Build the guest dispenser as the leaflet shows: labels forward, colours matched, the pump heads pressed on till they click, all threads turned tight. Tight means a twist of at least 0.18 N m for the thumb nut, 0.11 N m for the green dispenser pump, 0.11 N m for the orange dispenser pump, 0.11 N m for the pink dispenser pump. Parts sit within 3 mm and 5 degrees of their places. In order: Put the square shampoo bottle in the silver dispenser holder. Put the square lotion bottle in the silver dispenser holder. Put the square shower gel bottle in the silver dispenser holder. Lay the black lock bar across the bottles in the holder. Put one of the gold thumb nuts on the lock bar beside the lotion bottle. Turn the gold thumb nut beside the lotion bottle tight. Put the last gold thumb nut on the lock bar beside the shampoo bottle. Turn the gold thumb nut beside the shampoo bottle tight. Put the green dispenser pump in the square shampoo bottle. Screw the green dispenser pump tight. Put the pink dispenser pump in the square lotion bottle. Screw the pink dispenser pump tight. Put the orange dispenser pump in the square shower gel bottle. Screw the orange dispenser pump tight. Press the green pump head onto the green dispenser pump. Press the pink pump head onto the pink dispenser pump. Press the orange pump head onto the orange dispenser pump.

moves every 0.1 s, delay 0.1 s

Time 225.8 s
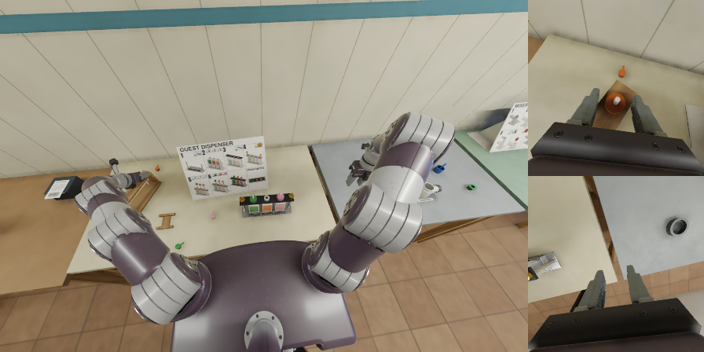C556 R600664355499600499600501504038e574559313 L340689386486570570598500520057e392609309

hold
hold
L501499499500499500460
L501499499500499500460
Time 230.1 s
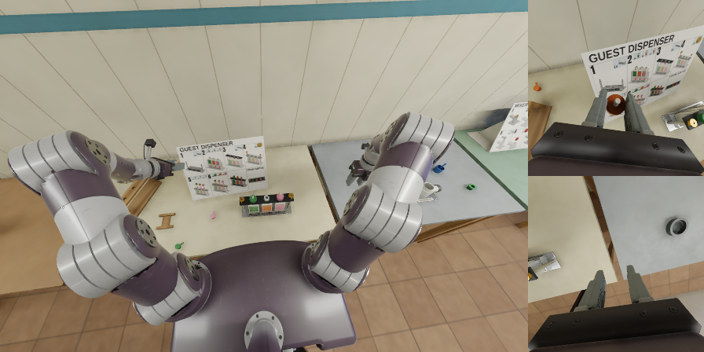C556 R600664356499600499600501504038e574559314 L417649371527570566592501462032e426554297

L556500487500514499500
L556499487500514499500
L555499487500513499500
L555500486499513499500
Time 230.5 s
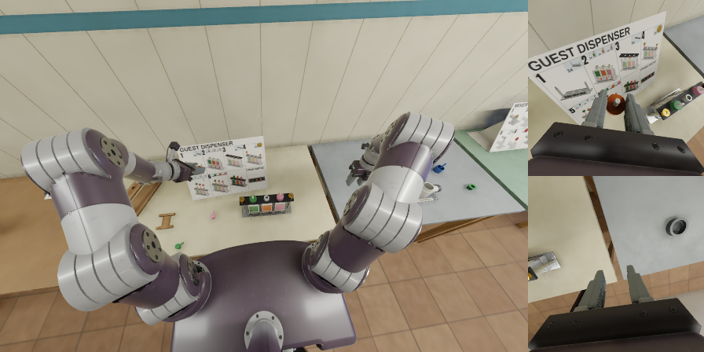C556 R600664356499600499600501504038e574559314 L440649366539570560584501445032e435552296

L555500486500513499500
L555500486500514500500
L555501486500514500500
L554502486500513499500
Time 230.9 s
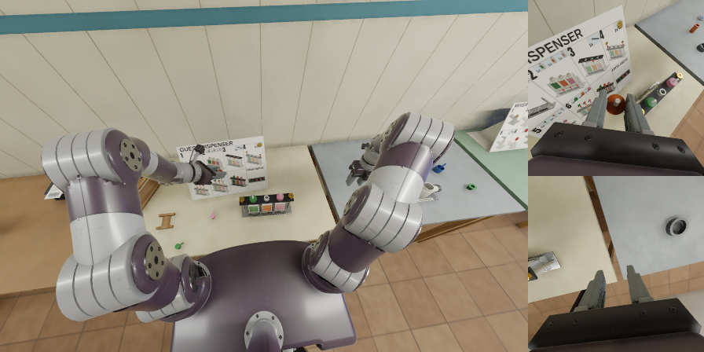C556 R600664356499600499600501504038e574559314 L463649361549571551572501430032e444551295

L554503486500513499500
L554504486500513499500
L553505486500513499500
L553505486500513499500
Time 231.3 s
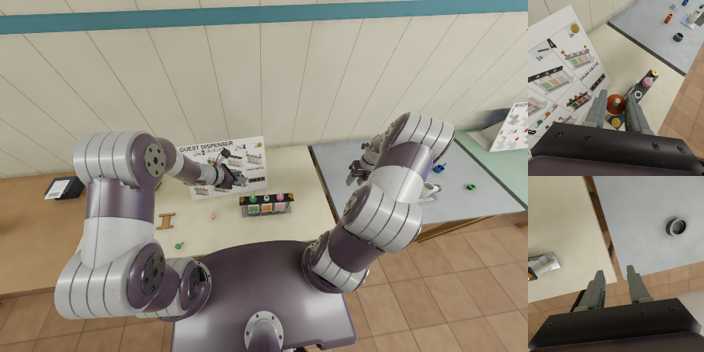C556 R600664356499600499600501504038e574559314 L486651356557571541558501418032e452552296

L552505486500513499500
L548506486500512499500
L535510489500509499500
L520512493500505499500
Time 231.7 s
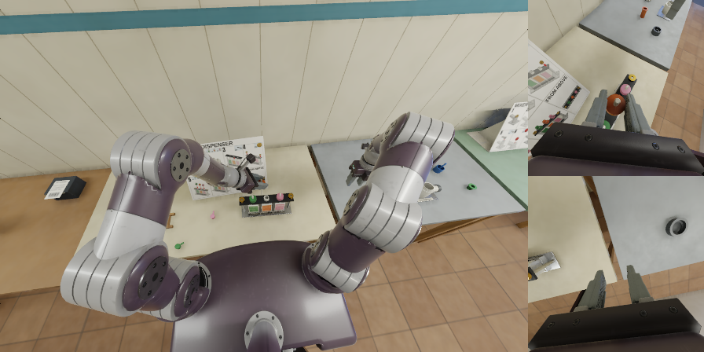C556 R600665356499600499600501504038e573559314 L506655352563571532544501410032e461555299

L508509496
L501503498500501500500
hold
hold
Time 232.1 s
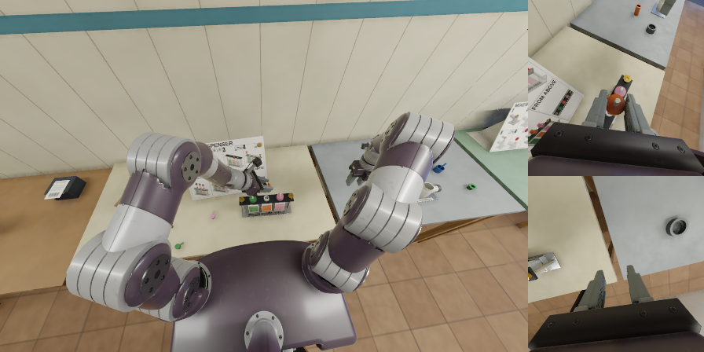C556 R600664356499600499600501504038e574559314 L508657351564570530542500409032e462557300

hold
L500499499
hold
L499499499
L498499499
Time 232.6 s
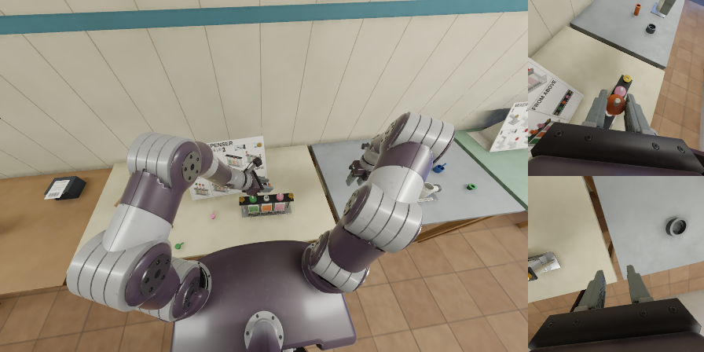C556 R600665356499600499600501504038e574559314 L508657351564571530542500409032e462557300

hold
hold
hold
L499508499
L499518500
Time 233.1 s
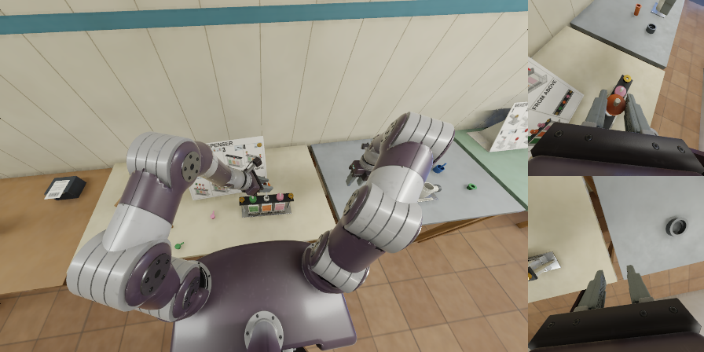C556 R600664356499600499600501504038e574559314 L508658351564570530542501409032e462558301

L499525500
L499528499
L499529499
L499528498
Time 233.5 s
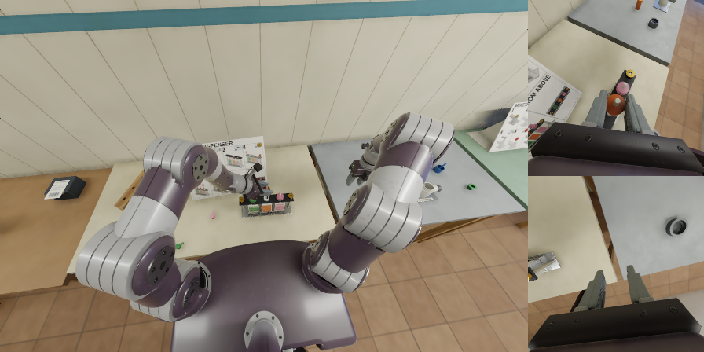C556 R600665356499600499600501504038e574559314 L508669352564571530542500409032e464567306

L498524498
L498518499
L499509499
hold
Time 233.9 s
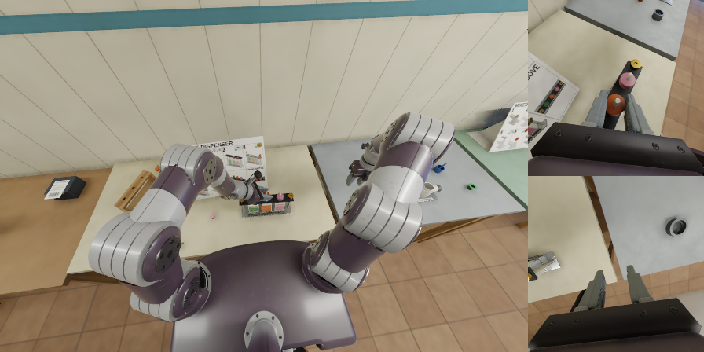C556 R600664356499600499600501504038e574559314 L508679352564571530542500409032e464574309

hold
hold
hold
hold
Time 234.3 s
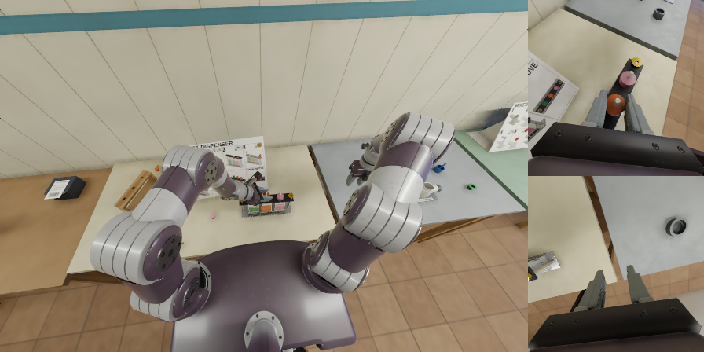C556 R600664356499600499600501504038e574559314 L508679352564571530542500409032e465574309

hold
L498500499
hold
L499499499
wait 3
L500499499501500499500
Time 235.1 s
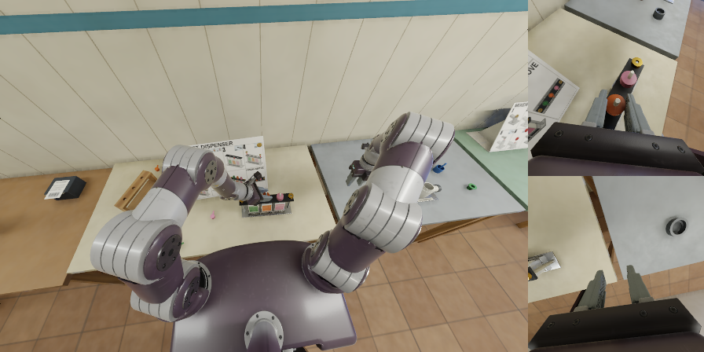C556 R600665356499600499600501504038e574559314 L508679352564570530542500409032e464574309

L500501499
L499503498
L499503498
L499502499
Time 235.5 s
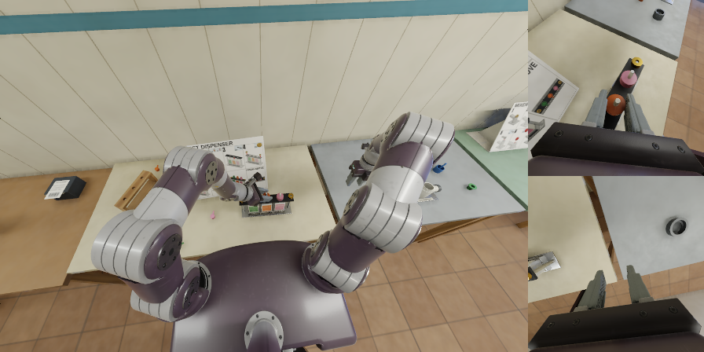C556 R600664356499600499600501504038e574559314 L508680352565570530542501409032e464575310

hold
L500500499
L499500499
hold
